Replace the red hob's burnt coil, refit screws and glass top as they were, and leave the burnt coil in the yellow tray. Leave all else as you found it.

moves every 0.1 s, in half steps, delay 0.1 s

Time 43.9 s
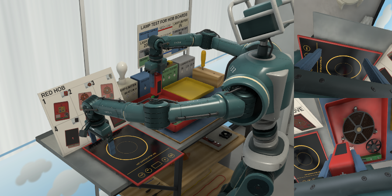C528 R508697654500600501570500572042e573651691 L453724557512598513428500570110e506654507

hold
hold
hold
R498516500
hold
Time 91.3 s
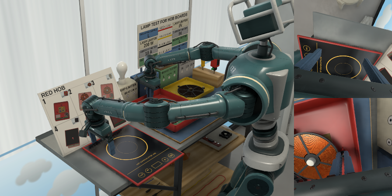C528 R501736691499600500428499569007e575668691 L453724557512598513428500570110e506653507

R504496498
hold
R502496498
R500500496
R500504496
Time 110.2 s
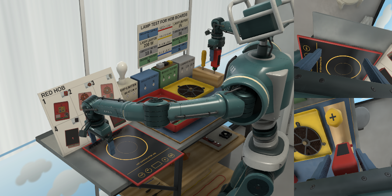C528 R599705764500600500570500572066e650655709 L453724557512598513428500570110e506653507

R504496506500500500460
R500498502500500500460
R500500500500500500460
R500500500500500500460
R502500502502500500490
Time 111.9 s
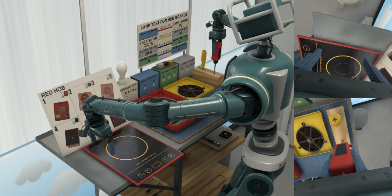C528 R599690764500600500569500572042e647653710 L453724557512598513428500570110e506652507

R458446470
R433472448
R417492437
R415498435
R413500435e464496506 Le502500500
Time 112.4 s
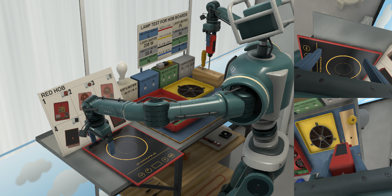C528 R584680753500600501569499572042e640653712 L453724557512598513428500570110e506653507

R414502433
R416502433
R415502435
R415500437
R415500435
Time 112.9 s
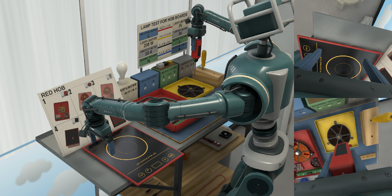C528 R559681734500600500569500572042e626653713 L453724557512598512428500570110e506653507

R415500435e434494494 Le502500500
R413502435e436486490
R415500435e429480488
R415500435e425486484 Le502504500
R415500435e423492478
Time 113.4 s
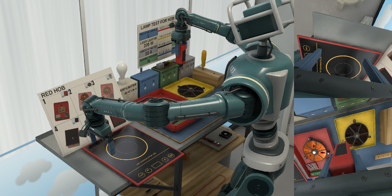C528 R538682718501600500569500572042e607650710 L453723557512598513428500570110e506653507

R415502435e423488472
R415500435502500500500e422478466
R415500435e420480460
R413498435
R419504437
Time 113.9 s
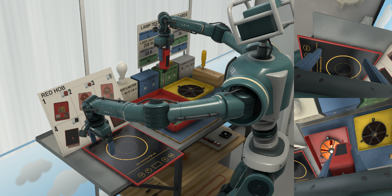C528 R515683700501600500569499572042e585646700 L453723557512598513428500570110e506653507

R435516448
R454526465
R477536485
R492538496
R502524500
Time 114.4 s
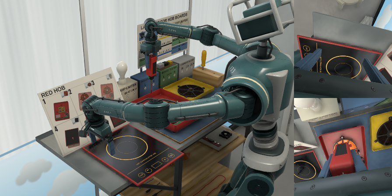C528 R502690691501600500569499572042e575649693 L453724557512598513428500570110e506653507

hold
hold
hold
R496504500
R494512500
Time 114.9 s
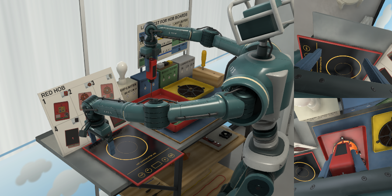C528 R502692691501600500570500572042e576650693 L453724557512598513428500570110e506653507

R496516500
R498514500
R500512500
R500512500
R500512500
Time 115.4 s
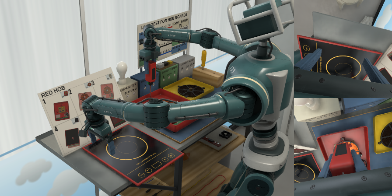C528 R501696691501600500570499572042e575651693 L453724557512598513428500570110e506653507

R500516500500500500500
hold
hold
hold
R500520500
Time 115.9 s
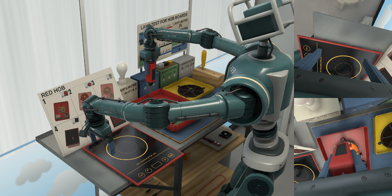C528 R501696691500600501570499572042e575652693 L453724557512598513428500570110e506653507

hold
R500522502
R500522502
hold
hold
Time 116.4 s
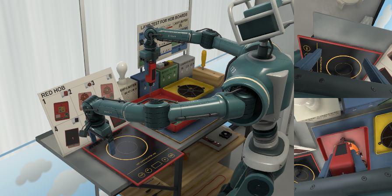C528 R501696691500600501570499572042e575652693 L454724557512598513428500570110e506653507

R500522502
hold
hold
R500522502
hold
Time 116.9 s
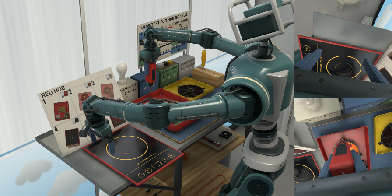C528 R501697691500600501569499572042e575652693 L454724557512598513428500570110e506653507

hold
R500522502
hold
hold
hold
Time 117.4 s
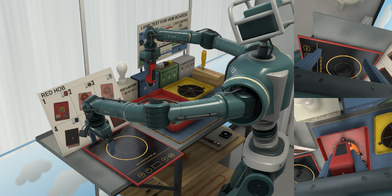C528 R501697691500600501570499572042e575652693 L454724557512598513428500570110e506653507

hold
R500522502
hold
hold
hold
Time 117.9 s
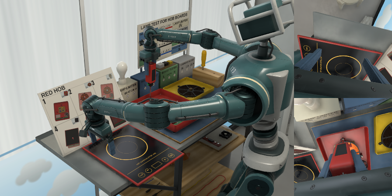C528 R501697691500600501569499572042e575652693 L454723557512598513428500570110e506653507

R500522502
hold
hold
hold
hold
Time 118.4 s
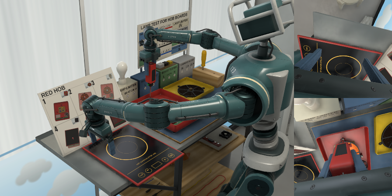C528 R501697691500600501569499572042e575652693 L453724557512598513428500570110e506653507

hold
hold
hold
hold
hold
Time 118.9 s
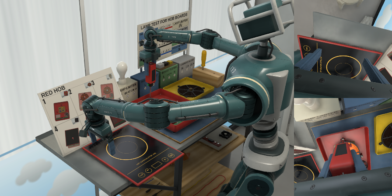C528 R501697691500600501569499572042e575652693 L453724557512598513428500570110e506653507

hold
hold
hold
hold
hold
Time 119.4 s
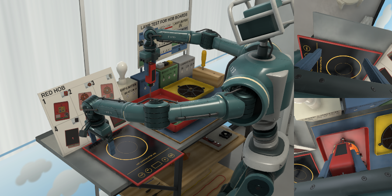C528 R501697691500600501568499573042e575652693 L453724557512598513428500570110e506653507

hold
hold
hold
R500512502500498500500
R500506502500496500500
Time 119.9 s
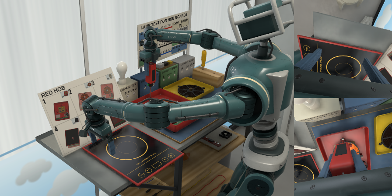C528 R501697691500600501569499572042e575652693 L453724557512598513428500570110e506653507

R500504502498492500500
R500500502500490500500
R502496500500492500500
R500490500500494500500
R500478500
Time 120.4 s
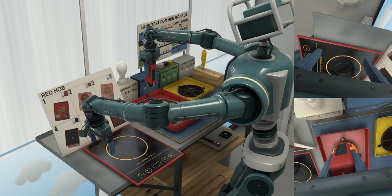C528 R501697691500600500563500577042e576652693 L453724557512598513428500570110e506653507

R500466498
R503460488
R505462474500502500500
R511478445500504500500
R517490417500506500500
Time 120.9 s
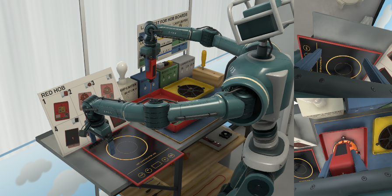C528 R502689687500600500564500577042e576648693 L453724557512598513428500570110e506653507

R521498401500506500500
R522498399500506500500
R521498403500508500500
R521500411
R516510435498504500500
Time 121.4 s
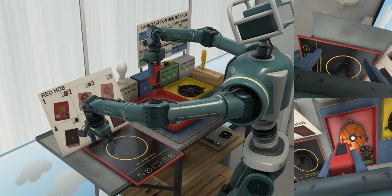C528 R508689661500600501569500573042e574649692 L453724557512598513428500570110e506653507

R508518460
R503514484
hold
hold
R496504502
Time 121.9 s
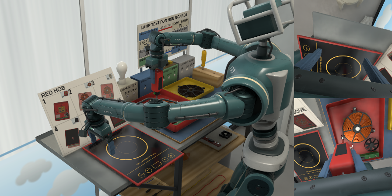C528 R509692654500600500569500572042e573651691 L453724557512598513428500570110e506653507

R494512504
R496514502
R498514502
R500514500
R500514500
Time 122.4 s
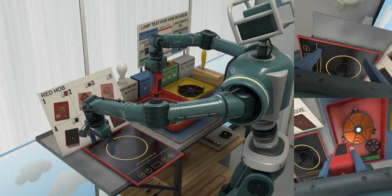C528 R508696654500600500569500572042e573653691 L453724557512598513428500570110e506653507

R500512500
R500516500
hold
R500516500
hold
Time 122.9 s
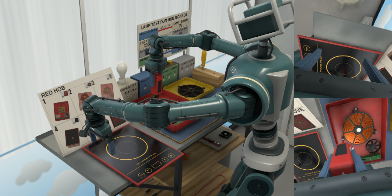C528 R508696654500600500569500572042e573653691 L453724557512598513428500570110e506653507

hold
hold
R500518500
hold
hold
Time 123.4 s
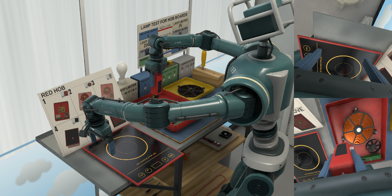C528 R508696654500600501569500572042e573653691 L454724557512598513428500570110e506653507

hold
R500518500
hold
R500518500
hold
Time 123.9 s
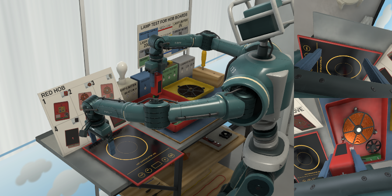C528 R508696654500600501569500572042e573653691 L453724557512598513428500570110e506653507

R500518502
hold
R500518500
hold
R500518500
